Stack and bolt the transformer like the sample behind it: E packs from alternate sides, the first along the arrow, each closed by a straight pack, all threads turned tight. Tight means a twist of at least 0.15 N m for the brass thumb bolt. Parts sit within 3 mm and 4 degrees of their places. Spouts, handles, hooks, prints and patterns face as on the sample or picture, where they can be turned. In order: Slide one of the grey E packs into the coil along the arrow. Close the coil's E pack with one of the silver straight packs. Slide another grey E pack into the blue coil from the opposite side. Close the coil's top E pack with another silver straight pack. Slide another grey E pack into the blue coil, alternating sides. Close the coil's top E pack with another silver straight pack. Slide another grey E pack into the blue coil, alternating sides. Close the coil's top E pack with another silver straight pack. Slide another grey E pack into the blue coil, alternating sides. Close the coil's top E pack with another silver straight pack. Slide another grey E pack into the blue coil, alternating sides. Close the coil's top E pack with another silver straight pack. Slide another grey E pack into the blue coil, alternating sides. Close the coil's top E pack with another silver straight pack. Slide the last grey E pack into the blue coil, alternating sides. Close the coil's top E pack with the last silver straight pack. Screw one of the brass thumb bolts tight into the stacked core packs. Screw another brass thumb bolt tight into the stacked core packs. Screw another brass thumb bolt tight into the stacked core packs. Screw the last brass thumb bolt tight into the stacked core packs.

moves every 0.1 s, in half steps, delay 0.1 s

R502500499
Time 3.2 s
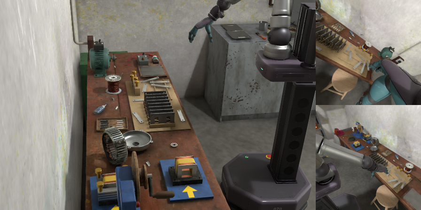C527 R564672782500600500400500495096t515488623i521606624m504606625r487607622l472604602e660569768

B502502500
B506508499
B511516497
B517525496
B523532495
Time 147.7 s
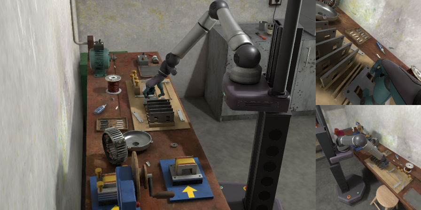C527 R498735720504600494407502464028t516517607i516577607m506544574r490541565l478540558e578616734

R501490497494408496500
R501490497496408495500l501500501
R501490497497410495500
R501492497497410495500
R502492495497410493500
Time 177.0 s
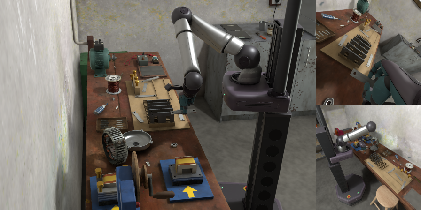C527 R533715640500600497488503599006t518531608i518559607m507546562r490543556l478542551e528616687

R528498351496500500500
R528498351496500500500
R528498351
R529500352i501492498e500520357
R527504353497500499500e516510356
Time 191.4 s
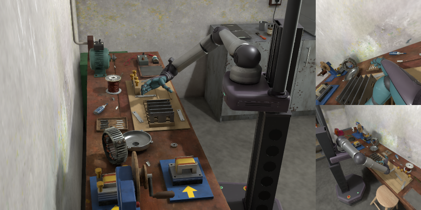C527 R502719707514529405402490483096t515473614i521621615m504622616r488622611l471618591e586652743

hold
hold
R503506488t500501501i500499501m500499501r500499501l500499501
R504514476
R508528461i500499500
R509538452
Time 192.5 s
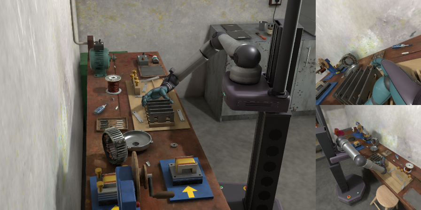C527 R504730696514528405402490483096t515474615i521620615m504621616r488621612l471617592e585659743

hold
R501500497
Rt500499499i500496503m500494504r500494504l500495504
Ri500490507m500489507r500489508l500490508
Ri500493505m500492505r500492505l500494505
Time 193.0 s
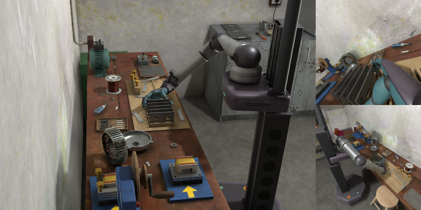C527 R504732696514529405402490483096t515473614i521618616m504617619r488618615l471614594e585660742

Rt500505503i500501499m500503498r500499501l500499501
Rt500511505i500500498m500504496
Rt500513506i499497500m500502497
Rt500509503i499495501
R500498500t500507503i500491504m500497502r500497501l501498501
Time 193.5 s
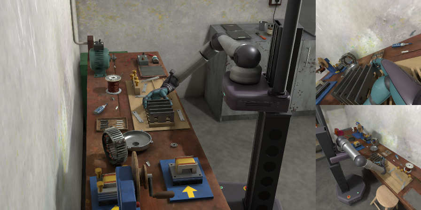C527 R504732696514529405402490483096t515480618i521617616m504615619r488615618l471611597e585660742

R499494503
R501486502i500492504l500498501
R501478502t501507503i500492504m500498501r500499501l500499501
R502478499t502508503r500499501l500499501
R502486499t503508503i501491504
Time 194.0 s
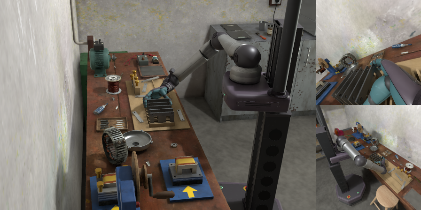C527 R503730697514528405402491483096t513480618i520615618m504612621r488612619l472609599e585659743

R502492499
hold
Rt502506502i500490504
R502494499
R502474499r499498501
R503454501
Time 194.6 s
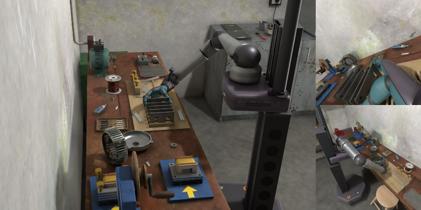C527 R503728697514528405402490483096t514482619i520616618m504611621r488611619l472608599e585658743

R499454512507498501500t501504501i501488504r500496501
R494470525517498503500
R487488543526500504500
R483496558533500505500t501505502i501492504
R480502566538500507500
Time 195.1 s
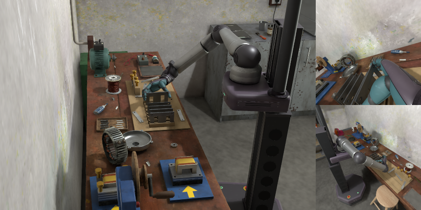C527 R502722702514538409402491482096t514481619i520614618m504611621r487610620l472608599e586650743

R482508566543500507500i501490504
R485514553543500507500
R489518538543500507500
R494518516543500507500
R499516498545500506500
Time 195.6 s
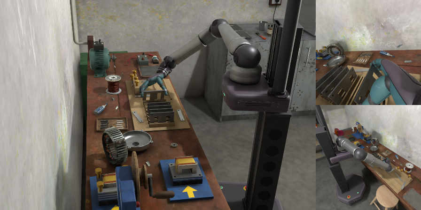C527 R498727715511565425403492479096t515481619i520614619m504611621r487610620l472608599e583642742

R502514486545500506500
R505514482543502507500
R504514480543500507500
R504514480543500507500
R502514481545500506500
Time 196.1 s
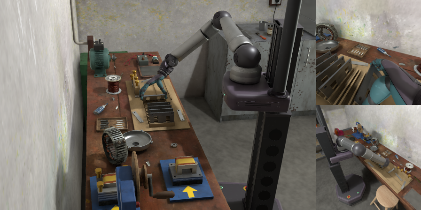C527 R498732713507587450403495477096t515481619i521614619m504611621r488610620l472608599e584631741

R503514483545500506500t500506502i501490504r499497501
R504514485543500507500
R505516487543500507500
R505518487543500507500
R503518488543500507500
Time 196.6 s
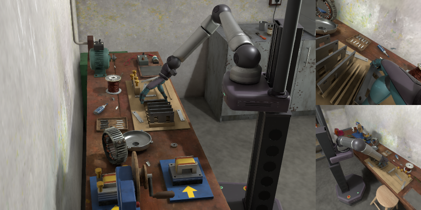C527 R498736712502598481403497476096t515481619i521614619m504611621r487610620l472608599e582622738

R504518489543500507500
R502518490543500507500
R501518493542500505500
R502518495537500505500t497505501i500492503r500497501
R503512497526500504500t500502500i500497501r500499500
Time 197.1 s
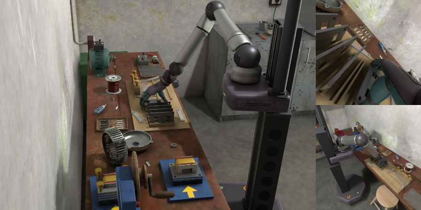C527 R498741711497599514403500475096t516481619i521614619m504611621r487610620l472608599e573617733

Rt500499499i500501499m500501499r500501499l500501499
Rt501496498i500503498m500504498r500503498l500503498
R502500499t500496498i500503498m500504497r500504498l500504497
Rt498497499m500503498
R502496499t501498499
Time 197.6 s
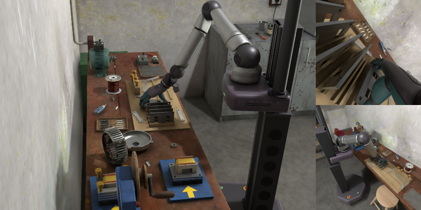C527 R498742711495598522403501475096t515477617i521618616m504615619r487613618l472611597e568616730

R502482499i500498501m500501500r500503498l500503498
R502464499t501499499m500501500r500505497l500504497
R501440497t500499499i500499501m500502500
R502422499
R502414499i500501500m500502500
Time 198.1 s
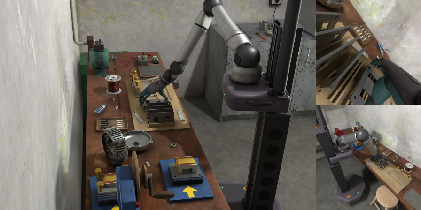C527 R498735711496597522403501475096t515475616i521617617m504617618r487619615l472616594e569611728

R502418499
R501444497m500501499
R501472497
R502492499
hold
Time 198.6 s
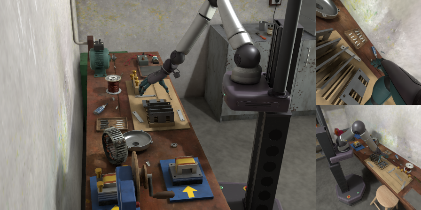C527 R498723711496598522403501475096t515475616i521618617m504619618r487619614l472616594e573597720

hold
hold
hold
R503500501
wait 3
R502498499
Rt500501501i499498501m500493502r500499500
Rt500505504i497495504m500470501r500477504l500492506
Rt502509506i495491506m501436481r501439492l502463513
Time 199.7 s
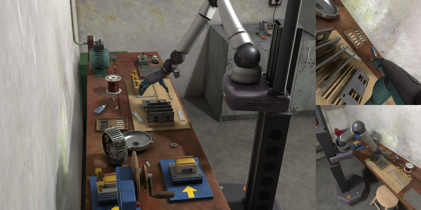C527 R498723711496598522403501475096t515475616i521618617m504617618r487619614l472616594e573597720

Rt500511506i495489506m502437460r502428465l506432496
Rr503451450l507436464
Rm501488476r501483462l504464457
Rr501498487l501493473
Rm500499495r500500498l500500490
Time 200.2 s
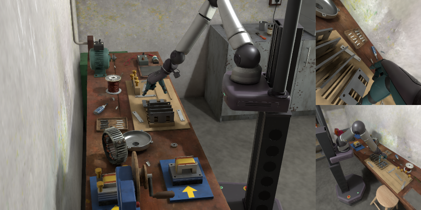C527 R498723711496598522403501475072t515487623i515604624m506544579r490540571l479539571e573597720

R502498499500498500500t500506502i500495501r500500498l501501495
R502500499497484499500t500512502i500488501r500500497l501500497
R503500501495468498500t500511501i500489500
R503502503492444497500t500511499i500493498
R503502507491426495500t499509495i500491488
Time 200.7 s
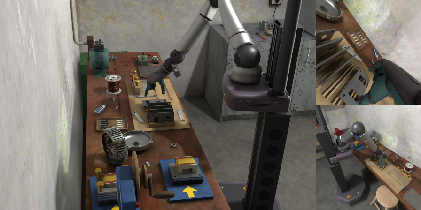C527 R498723711495598520406501467055t516498625i515591626m506543575r490540567l479539560e576599723

R503504507490416493500t500510489i501488482e545580561
R502502508490412492500t500511484i501490485e517578547
R500502504489412490500t501508488i501498493e486574533
R500502504491410489500t500506492i500499498
R501502502492410488500t500502499i500498499m500500499r500500499
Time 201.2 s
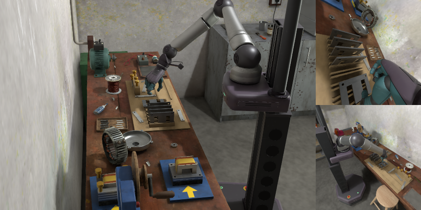C527 R498724712491599508442502418031t516515610i516577608m506543574r490540567l479539560e583615735

R501502502496410486500t500501499i500499500m501500500
R500502500497412484500
R500502500500412485500
R500502500501412484500m499500500
R501502497504412485500m499500500
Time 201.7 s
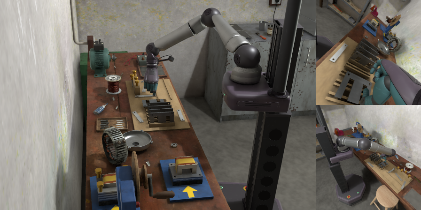C527 R498725713498600501508501400028t516517607i516576607m507543574r490540566l479539560e567627734

R501502497507410486500
R501502497509410487500
R501502497510410489500
R501502497512412488500
R501502497513412490500
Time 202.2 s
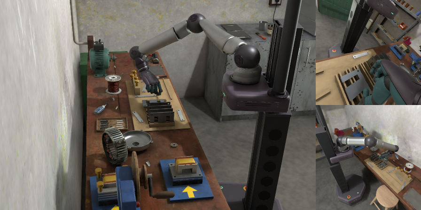C527 R498726714506600507570501429028t516517607i516576607m506543574r490540566l479539560e549631724

R501502497515412493500e458484456
R501502497514410496500
R504502498514412498500
R502502499513426499500
R502502499511444499500
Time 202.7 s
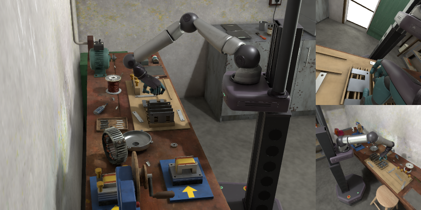C527 R497726714501598520599501490028t516517607i516576607m506543574r490540566l479539560e540627714

R502500499506468499500e497492493
hold
hold
hold
hold
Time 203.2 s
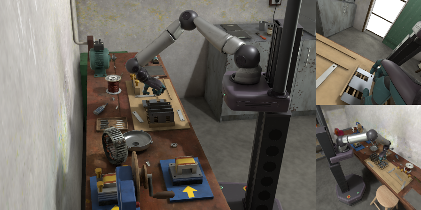C527 R497727714496597524599500516028t516517607i516576607m506543574r490540566l479539560e540624712

R503510501
R503522501
R503538501
R502548499
R502552499
R501550497502500499500
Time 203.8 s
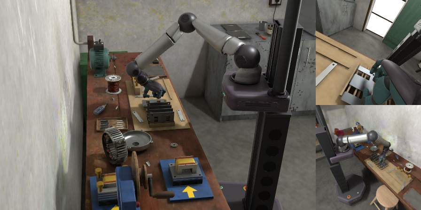C527 R497733714496597524599500515028t516517607i516576607m506543574r490540566l479539560e538628712

R502540499
R502528499
R502516499
R502510499
R502506499
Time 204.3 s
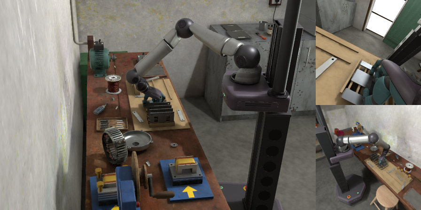C527 R497741714497597525599500515028t516517607i516576607m506543574r490540566l479539560e535634711

R501508502
hold
R501508502499500498500t499500500
hold
hold
Rt500499500
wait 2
R503506501t501504500i501495500
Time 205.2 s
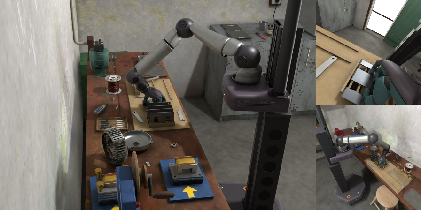C527 R497741714495597524599501515027t516518606i516576607m506543574r490540566l479539560e535634711

hold
Ri501495500
Rt500503500i499500500
Ri500501500
Rt500503501
Rt499501500i500496499
Rt499502500i500495499m500500498r500500499l500500499
